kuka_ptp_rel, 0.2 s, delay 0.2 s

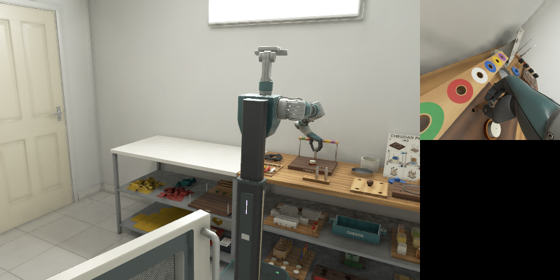R joints 84 9 -121 45 -110 81 -60, 700 -169 919, 2 -7 -100, 27 -96 7, 10, tips 15 33 124, 22 59 125, 4 58 125, -12 53 122, -28 55 109. Torso joints 784. Base. Camera -1619 -612 1523, 84 48 -23, 50 -87 1

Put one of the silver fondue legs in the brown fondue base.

PTP_REL {A1 -0.89, A2 -0.42, A3 -0.12, A4 -0.97, A5 -0.19, A6 -0.59, A7 0.05}
GRIP(0.0)
